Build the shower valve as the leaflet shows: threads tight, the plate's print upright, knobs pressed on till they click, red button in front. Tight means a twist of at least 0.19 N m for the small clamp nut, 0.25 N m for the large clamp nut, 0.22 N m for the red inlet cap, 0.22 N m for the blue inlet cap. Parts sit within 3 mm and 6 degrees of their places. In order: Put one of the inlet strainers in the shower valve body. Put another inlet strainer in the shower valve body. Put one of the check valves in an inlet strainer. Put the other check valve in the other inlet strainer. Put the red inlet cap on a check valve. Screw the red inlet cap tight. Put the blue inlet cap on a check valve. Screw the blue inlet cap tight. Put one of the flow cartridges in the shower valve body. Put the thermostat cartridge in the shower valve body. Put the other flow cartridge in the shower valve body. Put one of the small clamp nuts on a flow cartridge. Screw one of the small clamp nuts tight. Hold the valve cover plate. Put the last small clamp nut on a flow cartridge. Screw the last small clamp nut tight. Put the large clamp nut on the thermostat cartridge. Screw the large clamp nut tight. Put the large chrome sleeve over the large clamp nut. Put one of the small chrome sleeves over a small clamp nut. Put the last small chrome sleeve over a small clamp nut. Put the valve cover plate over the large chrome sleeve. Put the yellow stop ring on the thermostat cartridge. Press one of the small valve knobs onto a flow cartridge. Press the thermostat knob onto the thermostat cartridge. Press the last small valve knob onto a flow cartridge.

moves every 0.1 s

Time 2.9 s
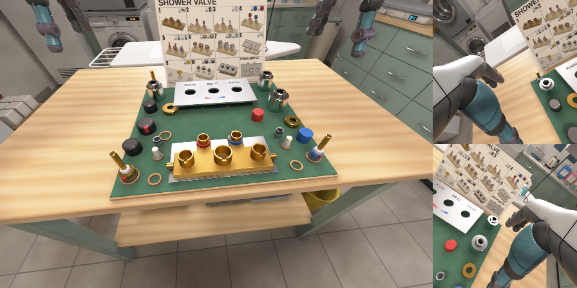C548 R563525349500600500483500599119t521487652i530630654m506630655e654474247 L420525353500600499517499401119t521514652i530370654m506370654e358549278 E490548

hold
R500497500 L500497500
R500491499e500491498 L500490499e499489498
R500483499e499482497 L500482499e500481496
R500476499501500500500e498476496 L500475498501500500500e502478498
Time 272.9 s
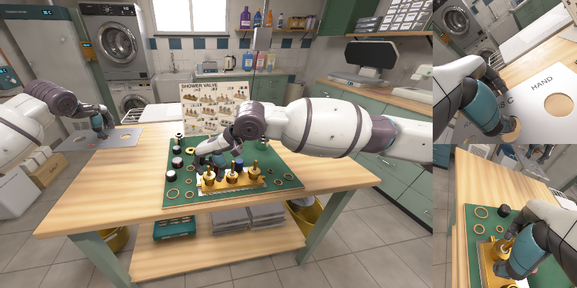C533 R494600356501600501407500536032t522521653i522593654m509555585e627547314 L380585403497598518517518403050t522478653i530407655m506407655e351571264 E490533

R500501500500465500500
R500500500499465500500e486518509
R500499501499462500500e477539512
R500500500499458500500m500499500e466551515
R500501500499457499500t500503500i500499501m500499507e461539517
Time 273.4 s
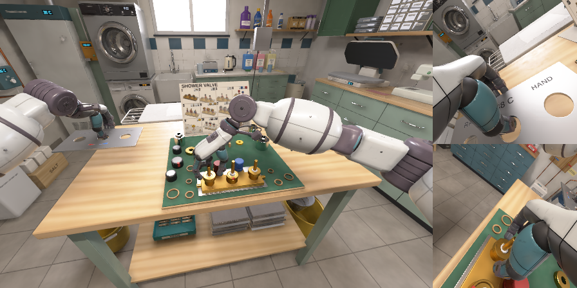C533 R494600355499600501407500464032t522521653i522593654m509554587e618562319 L380585403497598518517518403050t522478653i530407655m506407655e351571264 E490533

R500501500499462499500t500506500i500497501
R499500499499471499500i500496501m500500505
Rt499505500i500494500
R501499499500499498500t499500500i500497500
R501499499500505499500t500507498i501491498m500501499
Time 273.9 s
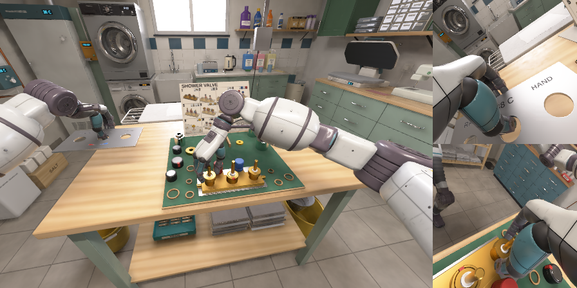C533 R494600356500600500422500437025t521527653i522590655m509554593e607567324 L380585403497598518517518403050t522478653i530407655m506407655e352571264 E490533

R501500499500515500500t501515497i502483496m500500496
R501500500500533500500t502517496i503481495e529496485 Lt502486498m499504499
R501499500500545500500m500500496e538485481
R502499499500545501500t502518496i502482496m500500496
R502499499500542501500i502482496m500500496e529487483
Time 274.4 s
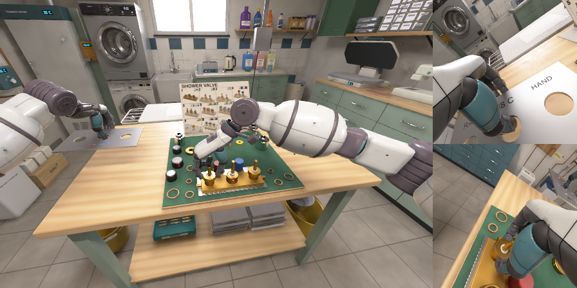C533 R493600356501600499400501498022t520529653i522588654m509554587e620563318 L380585403497598518517518403050t522478653i530407655m505407654e351571264 E490533

R501498499501540501500m500500496
R500498499501538501500e516486491
R501498499501537501500t503516497i502483497m500500496
R500498499501537501500t503515497i502484497m500500496e502493500
R500498499500538501500t503514497
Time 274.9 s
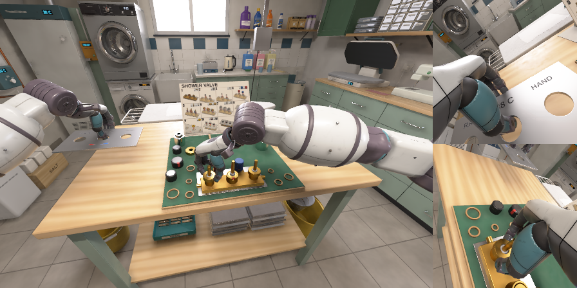C533 R494600355500600499423501564022t521529653i522588655m509554581e626557314 L380585403497598518517518403050t522478653i530407655m505407654e351571264 E490533

R500498499500539500500t503513498i502486497m500501498 Lt500485498
R500499499501543500500t502511498i502487497m500502498e478501515
R499499499501547499500t502510498i502488498
R499499499500550499500i501489498
R499499500500553499500e445504529
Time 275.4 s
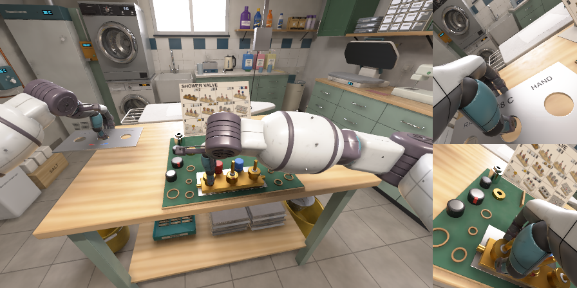C533 R494600356498600499498501600023t521528653i522588655m509556578e613560323 L380585403497598518517518403050t522478653i530407655m505407655e351571264 E490533

R499499500500550498500t501505499i501494499e446498527
R499499499500540498500t500501500i501500500e455490521
R499499499500525498500t501500500i500501500e472481514
R499499500500507498500t501500500i500501500
R500499500500487499500t501499500
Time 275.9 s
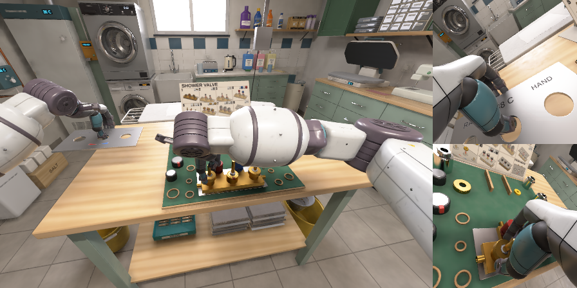C533 R493599355500600500542501591026t521527653i522590655m509556578e596555331 L380584403497598518517518403050t522478653i530407655m505407655e352571264 E490533

R501500499501465499500i500501500e536490486
R502500499501451500500t500495500i499504500
R502499499500447501500t500495500i499505500m500501505e554494472 Lt499486498
R501499499500449501500m500499508
R500498500500453502500i500501500m500497510e540497475
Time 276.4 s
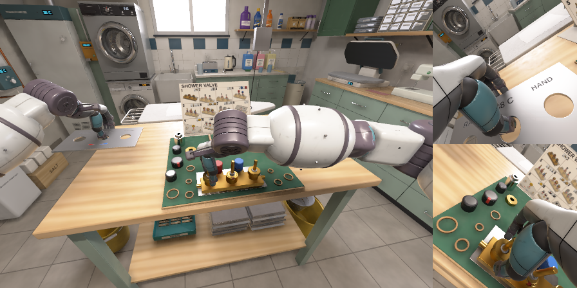C533 R493600355503600500456501590033t521522653i521595655m509556584e617551321 L380585403497598518517518403050t521478653i530407655m505407655e351571264 E490533

R501499500500456502500m500498509
R501499500500459502500m500500507
R500500500499462502500m500500505
R500499501499464502500m500501505
R500500501499464502500m500501504e500500500
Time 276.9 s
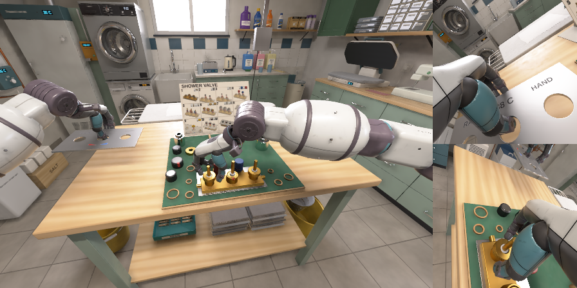C533 R494600355501600500407501537033t521521653i522594655m509554594e627551314 L380585403497598518517518403050t521478653i530407655m505407655e351571264 E490533

R500500500499464501500t500501500
R500500500500464501500e487513508
R500500501500461500500m499500499e479532511
R500501500499457500500e467544515
R500501500498457499500t500502500i500496500m500499498
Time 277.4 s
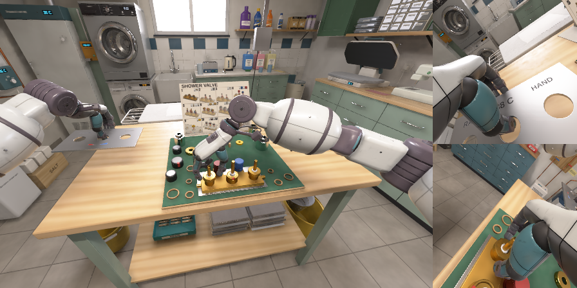C533 R494600355499600501407500464032t521522653i522594655m508555594e618562319 L380585403497598518517518403050t521478653i530407655m505407655e351571264 E490533

R500500500499462499500t500505500i500494500
R499499499500471499500i500494500 Lt502486498m501504499
R500500499500485499500t500504500i500499500
Rt500503500
Rt500501500i501496499
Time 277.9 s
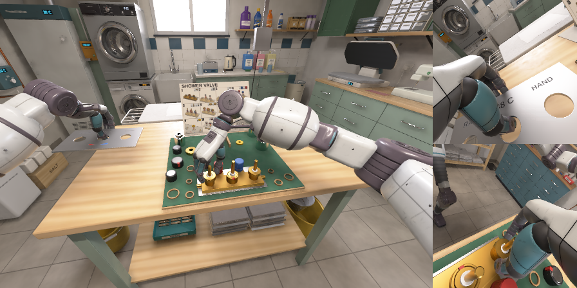C533 R494600356499600500425500434025t522527653i522591655m509554593e607566325 L380585403497598518517518403050t521478653i530407655m506407654e352571264 E490533

Rt501509498i502486497m500500497
R500500500499508499500t501517496i503478495m500499496
R500499500500526500500t501520495i503476494
R501499500500541500500i503478495m500500496
R502499500500545501500m500500496e536492480
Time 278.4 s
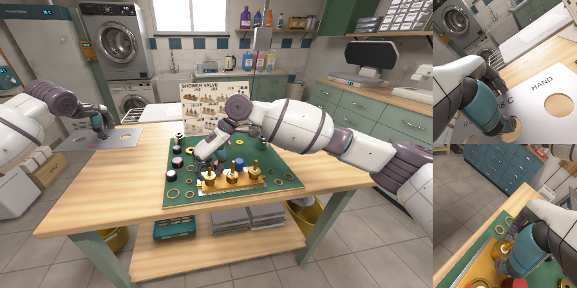C533 R493600355501600499404501472021t521528653i522587654m509554588e614565321 L380585403497598518517518403050t522478653i530407655m506407654e351571264 E490533

R502499500501544501500t502518496i503480496m500500496
R501498500501541501500t502516497i503481496m500500496
R501498499501540501500t502515497i502482496m500500496
R501498499501539501500t502513497i502484496m500500496
R501498499501539501500t501512498i501486497m500500496e505503496
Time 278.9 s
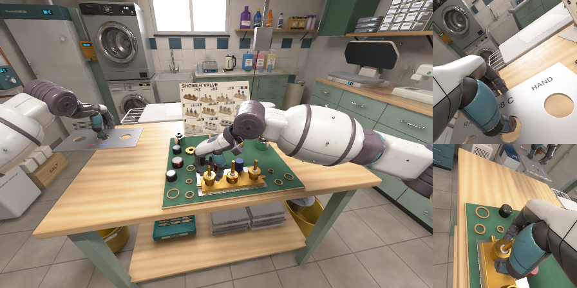C533 R494600355501600499411501546022t522528653i522587655m509554582e626561314 L380585403497598518517518403050t522478653i530407655m506407654e352571264 E490533

R501498499501540501500t501510498i502487497m500501497
R500498499501542500500i502488497
R500498499500544500500i502488498m500502499e480502514
R500498499500546500500m500501499
R500498499501548499500t501512498i501486498m500501499
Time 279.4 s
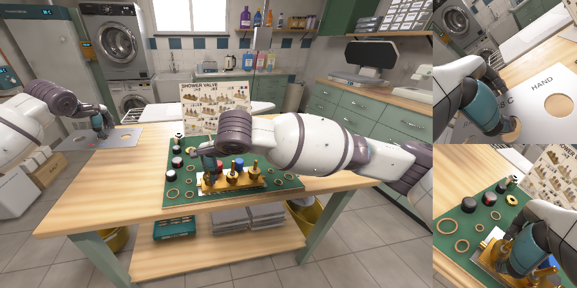C533 R494600355499600499473501596023t521528653i523588655m509556579e618564319 L380585403497598518517518403050t522478653i530407655m506407654e351571264 E490533

R500499499501549499500e452506525
R500499500500549498500t501509499i501489498
R499499499500541498500t501504499i501496499e454494522
R499500499500531498500t500501500i500501500e469464520
R499499499500518498500t501500500i501501500e483455514
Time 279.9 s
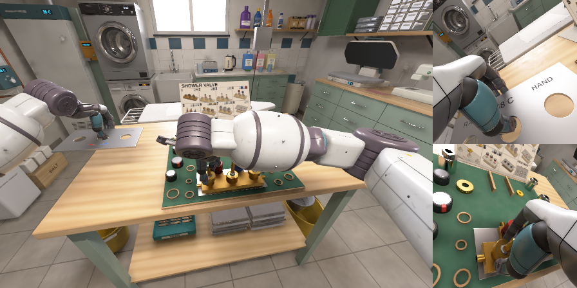C533 R494600355499600500544500590025t521526653i523588655m509556579e597561330 L380585403497598518517518403050t522478653i530407655m506407654e352571264 E490533

R500499499500503498500t501499500i500501500e496466506
R500499499500484499500i500501500e516479496
R501499500500463500500t500498500i499502500
R501498500500450500500t500495500i499505500m500500503e553493476
R502499498500447501500t500496500m500496506
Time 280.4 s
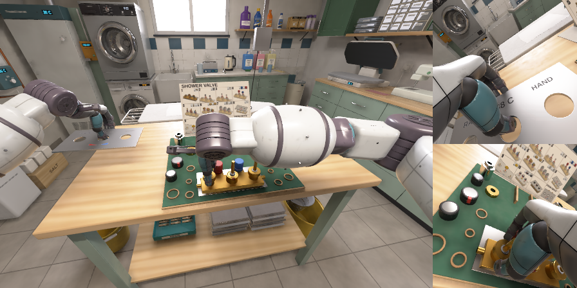C533 R493600356502600500491500600030t521523653i522593655m509556580e608550326 L380585403497598518517518403050t522478653i530407655m506407654e351571264 E490533

R501499499500449502500m500499509e548496472
R501499500500453502500i500500499m500501508
R501499500500457502500m500501508
R501500500500460502500m500501507
R500500500500463502500m500501508
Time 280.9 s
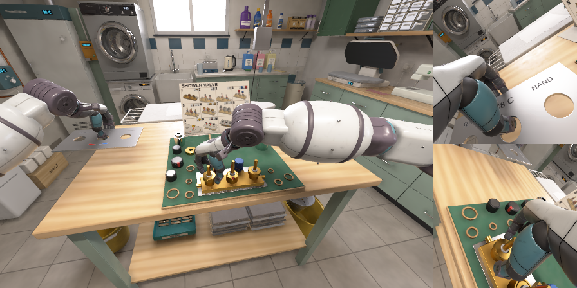C533 R494600355501600501420501560032t521522653i522594654m509555592e626548315 L380584403497598518517518403050t522478653i530407655m506407654e351571264 E490533

R500499501499465502500m500501507e505499496
R500499501499465501500m500501506
R500499501500465501500m500500502
R500500501500465500500m500499498e489518507
R501501501499463500500m500500496e478536511
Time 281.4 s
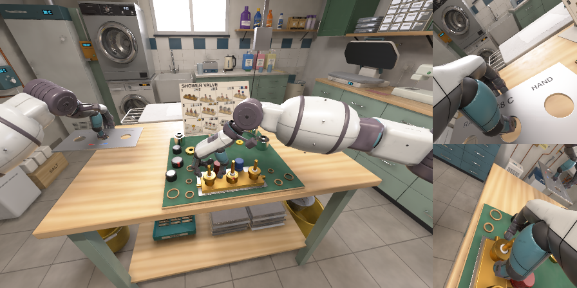C533 R494600356500600501400500498032t521522653i522594654m509555597e625552316 L380585403497598518517518403050t522478653i530407655m506407654e351571264 E490533

R500501500499458500500m500499497e467550514
R500502500499457500500t500502500i500499500m500500497e460542517
R500501500499461499500t500505500i500496500
R500500499499470498500
R500499499500485499500t500504500i500496500
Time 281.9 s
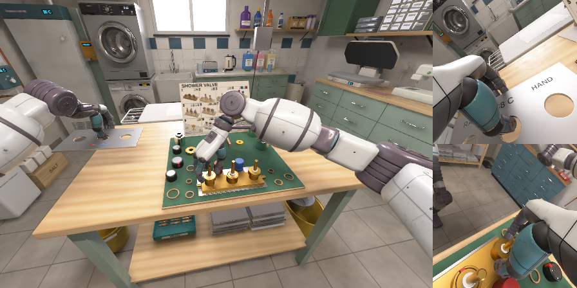C533 R494600355499600500423499436026t521526653i522591654m509555593e608568323 L380585403497598518517518403050t522478653i530407655m506407654e352571264 E490533

R500499499500498499500t500504500i500497500
R501499499500505499500i500497500
R501499500500513499500t500504499i500496499m500500499
R501499500500530500500t501512498i501488498m500499496
R501499500500545500500t502520495i503480495e538487481
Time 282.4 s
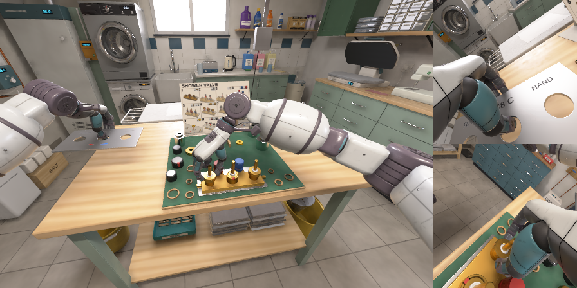C533 R494600355501600500407501464022t521529653i522589654m509554591e612568321 L380585403497598518517518403050t522478653i530407655m506407654e352571264 E490533

R501499499500546501500i503480496m500500496
R501499499501542502500t502521495i503479495m500500496e529486483
R501499499501539502500m500500496
R500498499500538501500t503520495m500500496e516487491
R500498499500537501500i503480496m500500496
